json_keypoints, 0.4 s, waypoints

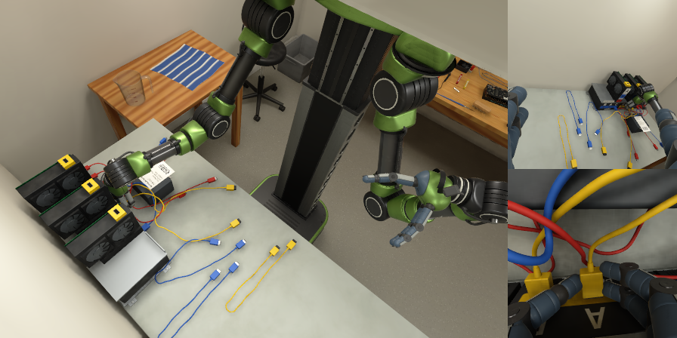R 679 -342 909, 11 8 -99, -5 100 8, 16, tips 0 -17 143, 12 16 145, -12 15 146. L 368 352 1346, 81 -50 -29, -40 -85 34, 126, tips 0 75 145, 12 -74 147, -12 -74 147. Base. Camera 810 293 1934, -46 -31 -83, -64 76 7
{"right": {"points": [665.3, -351.3, 1028.2, 679.5, -359.6, 908.0, 677.7, -323.7, 910.7], "thumb": [0.0, -17.5, 143.1], "index": [11.5, 15.9, 145.3], "middle": [-11.5, 15.4, 145.7]}, "left": {"points": [270.1, 411.9, 1381.1, 338.2, 289.5, 1370.6, 397.0, 413.6, 1320.8], "thumb": [0.0, 75.2, 145.4], "index": [11.5, -74.1, 146.5], "middle": [-11.5, -74.1, 146.5]}, "base": [0.0, 0.0, 0.000]}

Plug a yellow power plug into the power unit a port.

{"right": {"points": [664.5, -351.9, 1030.4, 678.3, -352.5, 910.7, 677.4, -332.1, 912.3], "thumb": [0.0, 10.6, 127.1], "index": [11.5, -10.2, 133.2], "middle": [-11.5, -10.6, 132.6]}, "left": {"points": [270.2, 411.6, 1381.2, 338.3, 289.2, 1370.6, 397.1, 413.4, 1320.9]}, "base": [0.1, 0.0, 0.000]}
